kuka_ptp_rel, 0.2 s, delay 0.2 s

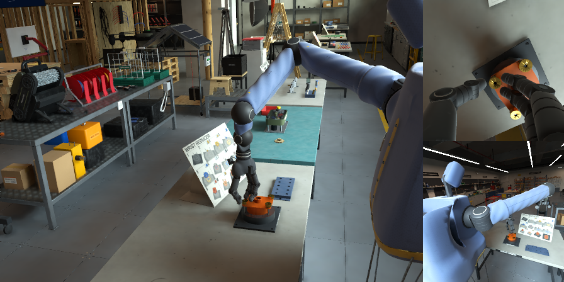R joints 109 44 -126 121 -64 1 -74, 638 -252 111, 0 0 -100, -55 -84 0, 27, tips 0 -26 177, 15 24 178, -15 24 179. Torso joints 772. Base. Camera 282 1134 871, 31 -89 -33, -95 -31 -5

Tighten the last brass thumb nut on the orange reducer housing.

PTP_REL {A1 0.72, A2 -0.38, A3 -1.37, A4 0.11, A5 1.25, A6 0.04, A7 -20.28}
GRIP(27.5)
